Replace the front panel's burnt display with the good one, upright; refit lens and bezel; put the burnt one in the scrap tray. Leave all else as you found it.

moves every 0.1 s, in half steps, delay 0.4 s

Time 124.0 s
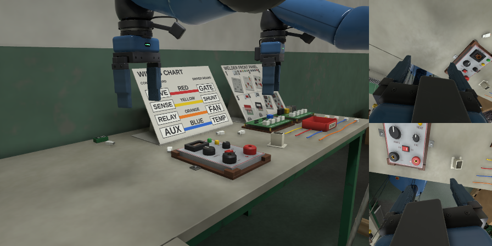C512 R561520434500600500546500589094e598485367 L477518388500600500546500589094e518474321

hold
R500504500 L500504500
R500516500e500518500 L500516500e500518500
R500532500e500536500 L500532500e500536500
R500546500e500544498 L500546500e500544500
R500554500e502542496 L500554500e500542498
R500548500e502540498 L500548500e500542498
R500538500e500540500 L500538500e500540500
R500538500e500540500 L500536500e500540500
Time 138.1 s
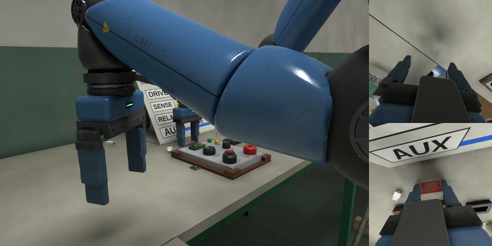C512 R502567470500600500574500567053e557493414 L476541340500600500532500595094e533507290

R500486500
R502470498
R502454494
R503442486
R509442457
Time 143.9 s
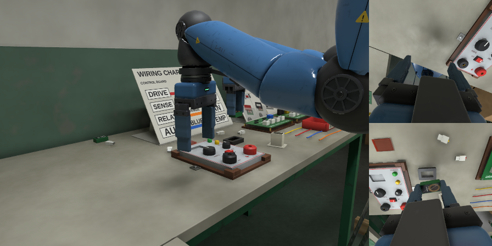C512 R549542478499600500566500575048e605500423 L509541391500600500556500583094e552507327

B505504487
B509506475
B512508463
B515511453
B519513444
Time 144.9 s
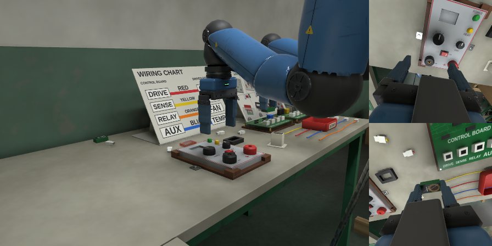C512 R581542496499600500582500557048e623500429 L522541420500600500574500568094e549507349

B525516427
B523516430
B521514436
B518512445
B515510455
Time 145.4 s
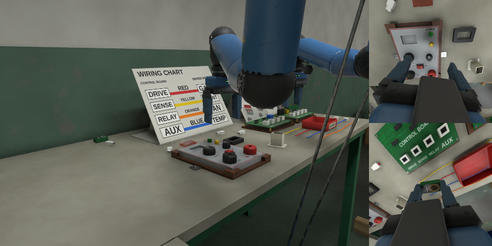C512 R607541505500600500595500533048e630500429 L530541448500600500590500544094e536507373

B511508465
B507506476
B503503488
hold
hold
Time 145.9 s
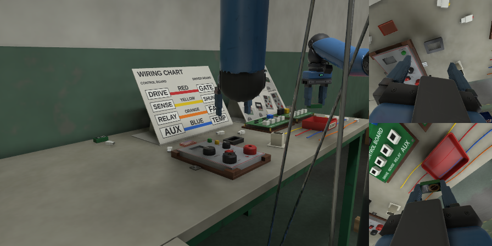C512 R630542507500600500599500510048e635500428 L542541470500600500597500523094e531507394

hold
hold
hold
R500502500 L500502500
R500512500e500514500 L500512500e500514500
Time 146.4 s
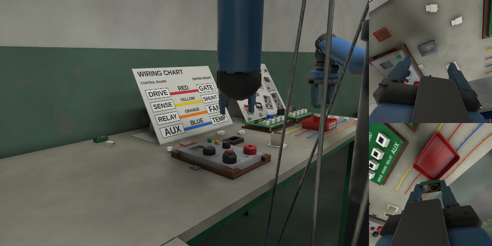C512 R635541506500600501600500506048e636500428 L545541473500600500598500518094e531507398

R500528498e500532500 L500530498e500532500
R500542500e500542500 L500542500e500542500
R500544500e500542500 L500544500e500542500
R500538500e500540500 L500536500e500540502
R500522500e500528500 L500522500e500528502
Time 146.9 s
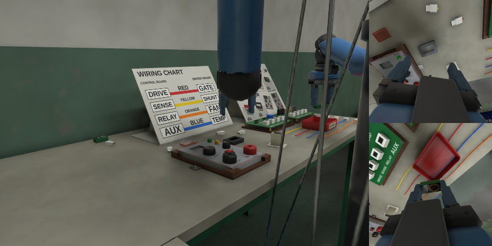C512 R635543506500600501600500506048e636501428 L545542473500600500598500519094e531508398

hold
hold
hold
hold
L485500493500496500481
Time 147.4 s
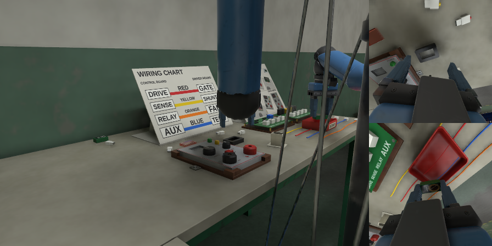C512 R635553506500600500600500506048e636512428 L545552473500600500598500519094e531518398

L465500483500494500500
L448500476500492500500
L432500473500490500500
L414500469500490500500
L402502464500490502500
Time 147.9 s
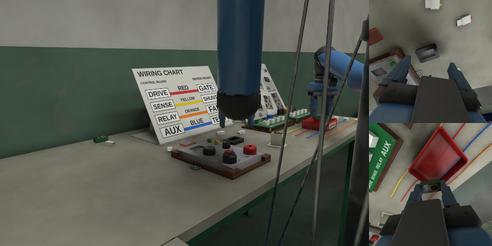C512 R635553506500600501600500506048e636512428 L544552472500600500598500520094e530518398

L397502462500490502500
L397502460500490502500
L397502458500488502500
L397500458500486502500
L395500460500486502500
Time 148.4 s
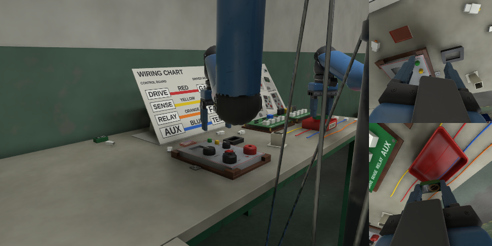C512 R635553506500600501600500506048e636512428 L524552465500600500596499528075e528519389

L397502462498488502500
L395502464498488502500
L394500470500488502500
L395500484500486502500
L395498504498486502500
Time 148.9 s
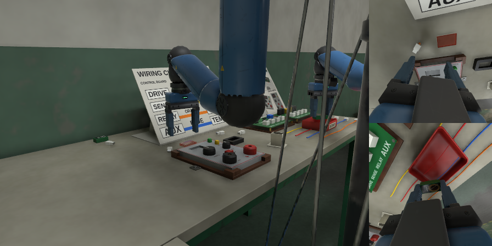C512 R635553506500600501600500506048e636512428 L495553454501600501592499539075e529519385

L400498524498488502500
L404498543500488502500
L411496561500488502500
L416496574500488502500
L422498580500488502500
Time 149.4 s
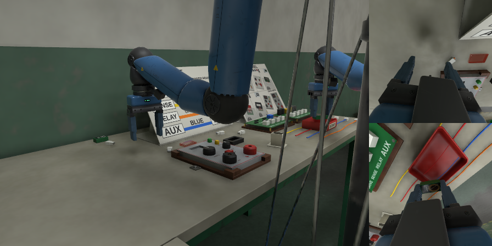C512 R635553506500600501600500506048e636512428 L467553448501600500587499550075e521519394

L425500584500488502500
L427500583500490502500
L430498577502490502500
L439502563502490502500
L450508550502492502500
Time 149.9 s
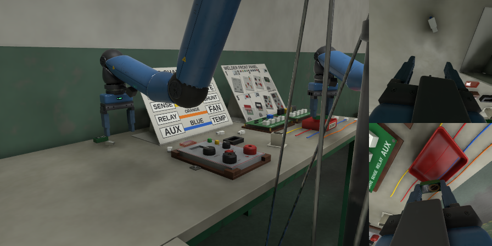C512 R635553506500600501600500506048e636512428 L443553464500600500580500560075e501511412

L467514532502494500500
L483518517502496500500
L494512506
hold
hold
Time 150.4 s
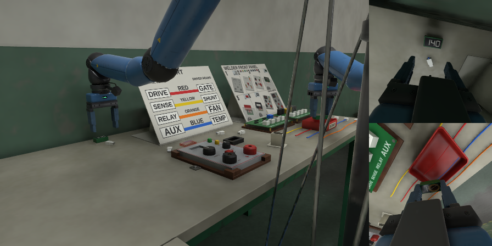C512 R635553506500600501600500506048e636512428 L426554482500600499574500567075e484496428

hold
L500500502
hold
L498504504500498500488
L491512511
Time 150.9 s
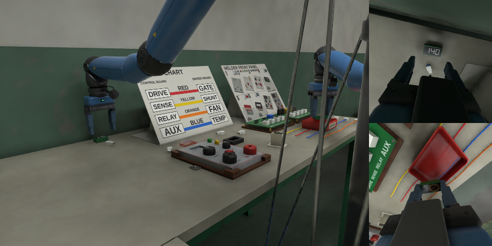C512 R635553506500600501600500506048e636512428 L423557484500600500573500568075e482493430

L489520515
L489526513
L491526511
L493520508500500502500
L498512502
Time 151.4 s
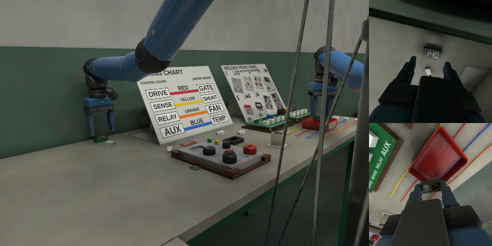C512 R635553506500600501600500506048e636512428 L422559486500600500573500569063e481491431

L500504500
hold
hold
L500500500500500500472
hold
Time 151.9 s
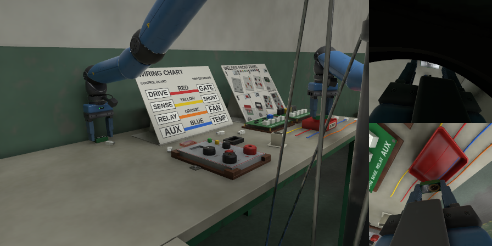C512 R635553506500600500600500506048e636512428 L420564488499600500573501569063e477485435

hold
hold
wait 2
L500492498
L498476494
L507464487
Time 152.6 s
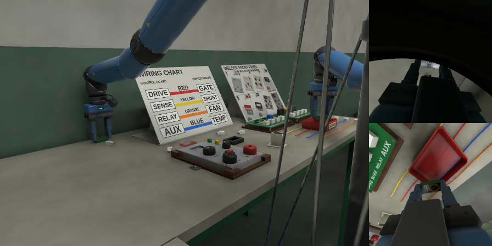C512 R635553506500600500600500506048e636512428 L420565488499600500573501569048e477485435

L522454474
L540456455
L555466438
L566480427498502498500
L570492423
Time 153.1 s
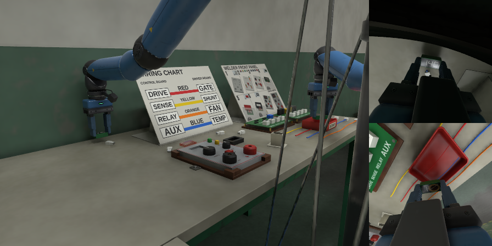C512 R635553506500600500600500506048e636512428 L422559486499600500573501569048e479489433

L574498422
L578500420
L582500422
L584502428
L587502435
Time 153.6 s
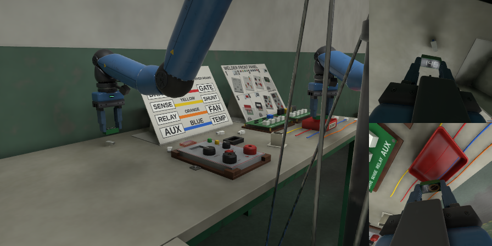C512 R635553506500600500600500506048e636512428 L438552468499600500573501568048e494507418

L595500445
L602502458500502500500
L609502470
L612502483
L613504491
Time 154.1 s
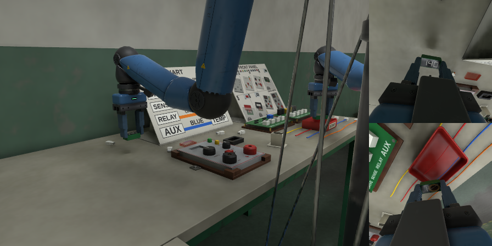C512 R635553506500600500600500506048e636512428 L460552449499600500573501568048e515517399

L611506495
L601506494
L585504495
L566506497
L548512502
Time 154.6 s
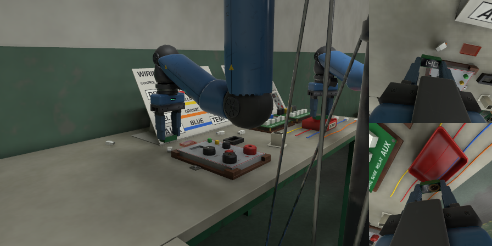C512 R635553506500600500600500506048e636512428 L490552443498600500574501567048e532519382

L524518502
L506516500500500498500
L500510498
hold
hold
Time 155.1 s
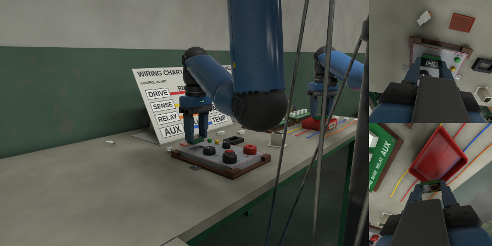C512 R635553506500600501600500506048e636512428 L509555442499600500574501567048e534517370

hold
L500502498500502500500
L502506496
L504510496
L502510498
L500510498
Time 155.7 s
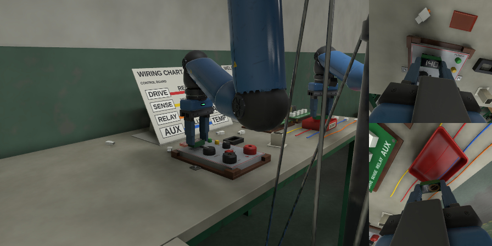C512 R635553506500600501600500506048e636512428 L509557442500600500574500567048e535517369

L500510498
L502510496
L502506498
hold
hold
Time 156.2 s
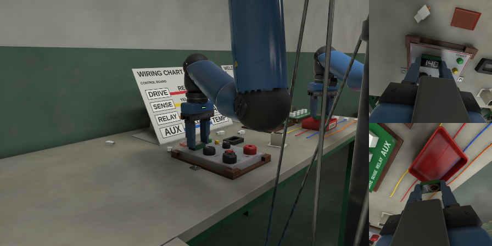C512 R635553506500600501600500506048e636512428 L509559442500600500574500567048e535517367

L502500498500502498523
hold
L502500496498500500500
hold
L500500500
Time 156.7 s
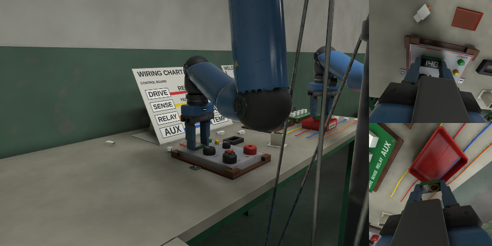C512 R635553506500600500600500506048e636512428 L509560442499600500574500567048e535517367

hold
L500496502
L500486502
L500474504
L495470518
L489472537
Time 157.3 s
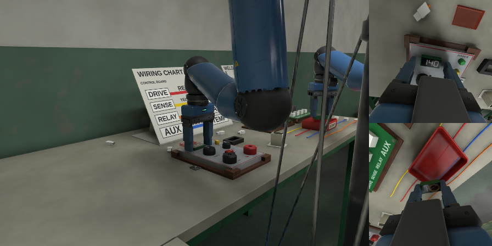C512 R635553506500600501600500506048e636512428 L510561441500600499574501567071e535517367

L481482561
L476492578
L475498586
L479502583
L485510567
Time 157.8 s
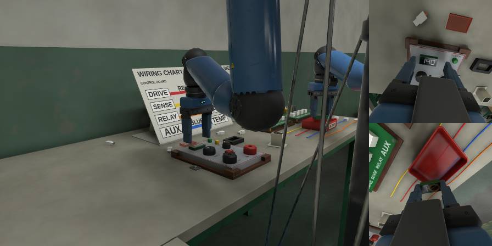C512 R635553506500600501600500506048e636512428 L509554445500600500574500567071e533518373

L490516547
L496520526502500500500
L499520508
L502514500
hold
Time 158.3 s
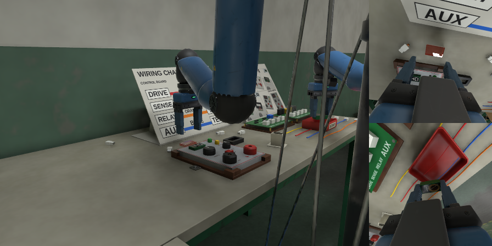C512 R635553506500600500600500506048e636512428 L503555467500600499574501567071e526519394

hold
hold
L498522500500498500497
L498542500
L498540498500500500507
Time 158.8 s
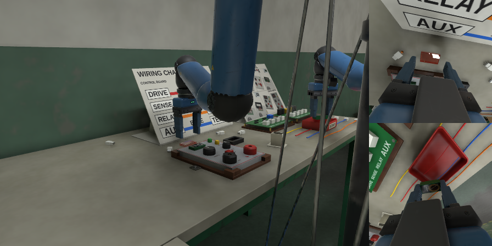C512 R635553506500600501600500506048e636512428 L503559470500600500574500567071e526519396

L498524498
L500510500
L500502500
hold
hold
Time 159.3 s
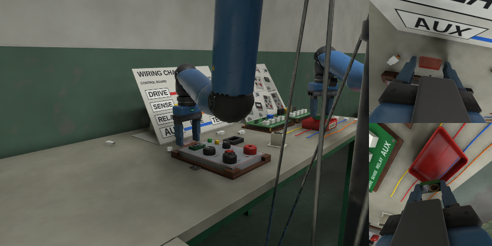C512 R635553506500600501600500506048e636512428 L502566470500600500574500567068e526519395

hold
hold
L500500500500500500472
hold
hold
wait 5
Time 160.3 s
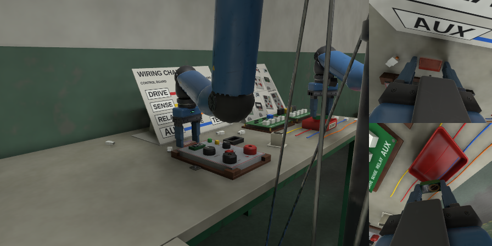C512 R635553506500600501600500506048e636512428 L502567470500600500574500567058e526519395

L500490500
L500474500
L502458494
L503448482
L507450456
L514460427
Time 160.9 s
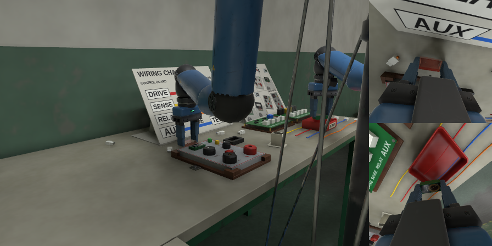C512 R635553506500600500600500506048e636512428 L502565470500600500574500567053e526519395

L519476409
L521488409
L520498421
L515504439
L509512463
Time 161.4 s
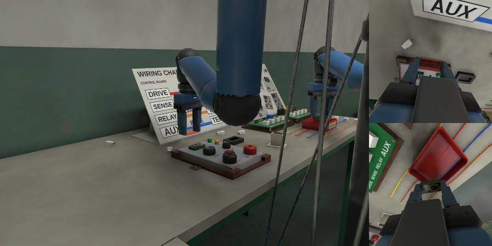C512 R635553506500600500600500506048e636512428 L504553459500600500574500567053e528519388

L505518486
L502516498
L502508500
hold
L500500500
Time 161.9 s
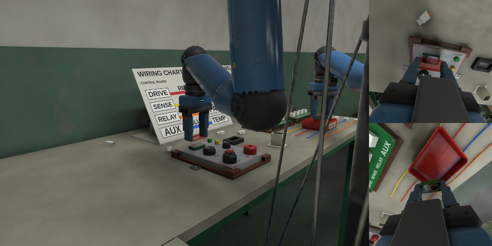C512 R635553506500600501600500506048e636512428 L508554442500600500574500567053e534518370

hold
L500502500
L500506500
L500510500
L500512500
L500512500
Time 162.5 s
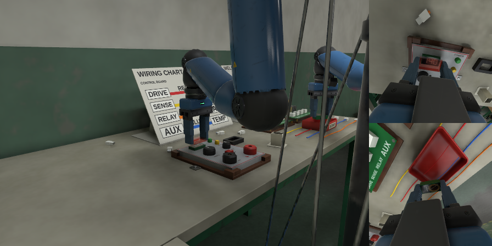C512 R635553506500600501600500506048e636512428 L509556442500600500574500567053e535517369

L500512500502502500500
L500512500
L500510500500500500500
L500506500
hold
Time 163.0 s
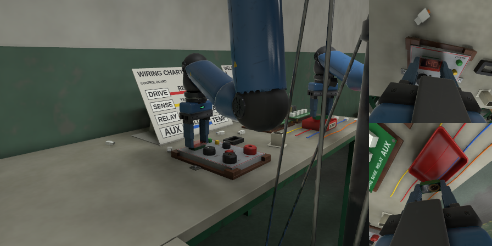C512 R635553506500600501600500506048e636512428 L509559442500600500574500567053e535517369

hold
L500500500
hold
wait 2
L500500500500500500531
hold
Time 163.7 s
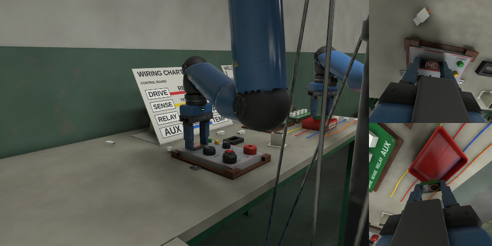C512 R635553506500600501600500506048e636512428 L509560442500600500574500567053e535517368

hold
hold
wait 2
L500496500
L502484500
L508472505
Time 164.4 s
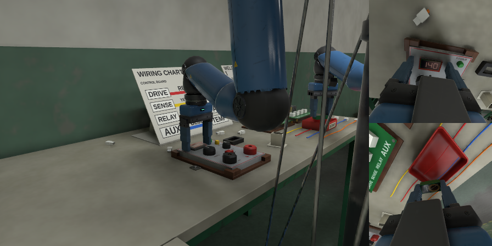C512 R635553506500600501600500506048e636512428 L509560443500600500574500567084e535517368

L519466516
L536468531
L554480550
L569492564
L579498570
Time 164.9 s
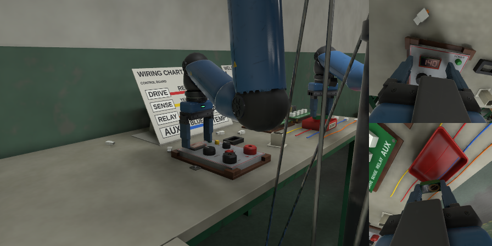C512 R635553506500600501600500506048e636512428 L509557443500600500574500567084e534517369

L583502571
L581502569
L573502562
L556510551
L537518535
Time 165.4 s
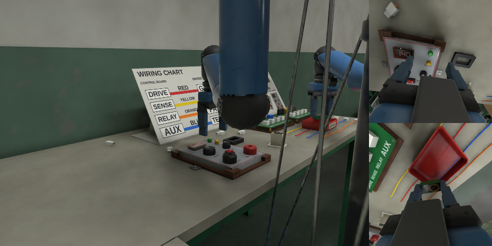C512 R635553506500600501600500506048e636512428 L525553457499600500574501567084e529519381

L517524517
L504524506
L500514500
hold
hold
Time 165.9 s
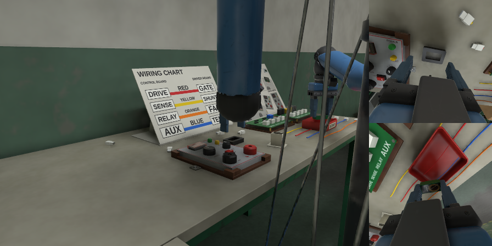C512 R635553506500600500600500506048e636512428 L542555472499600500574501567084e530519396

R500500500 L498522504500500500497
L493542508
L496538504500500498507
L500524502
L500512500
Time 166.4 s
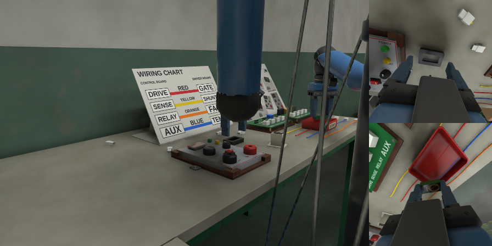C512 R635553506500600501600500506048e636512428 L543558472500600500574500567084e530519396

hold
hold
hold
hold
hold
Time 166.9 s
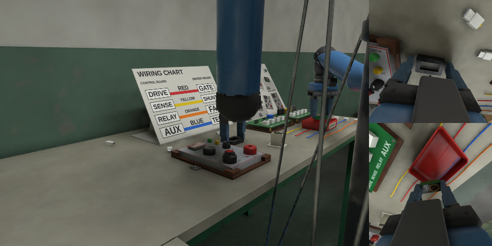C512 R635553506500600500600500506048e636512428 L542566473500600500574500567081e530519395

L500500500500500500472
hold
hold
hold
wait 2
L500490498
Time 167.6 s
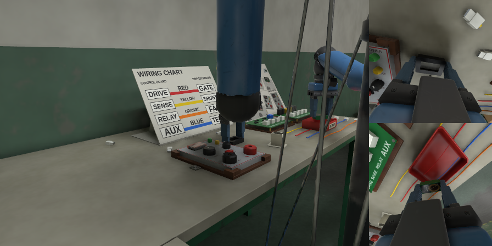C512 R635553506500600501600500506048e636512428 L542567473500600500574500567067e530519395

L498476496
L489462489
L476450478
L457452461
L438464445500500502500
L427478434
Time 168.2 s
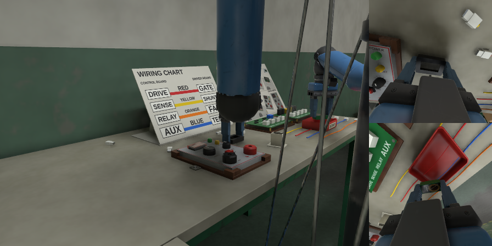C512 R635553506500600500600500506048e636512428 L542564473500600500574500567066e530519395

L419490428
L419496428
L425498430
L436502441
L451506456
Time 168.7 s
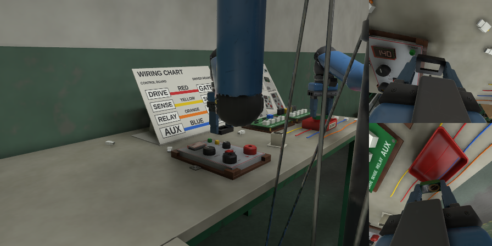C512 R635553506500600500600500506048e636512428 L529553462500600501574499567066e528519385

L468510473
L487516487
L498516496
hold
L500500500
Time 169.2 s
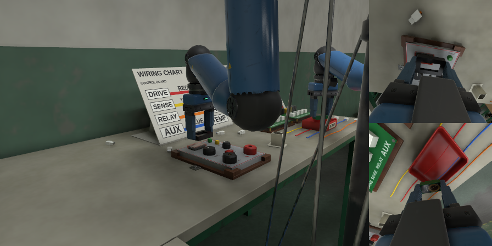C512 R635553506500600501600500506048e636512428 L510553445500600501574499567066e533518372

hold
hold
L498502498
L496506498
L496510496
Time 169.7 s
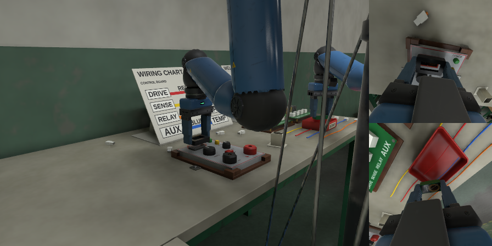C512 R635553506500600501600500506048e636512428 L509556443500600500574500567066e534517370

L498510496
L500510498
L500512498
L502512498
L502510498
L500510500
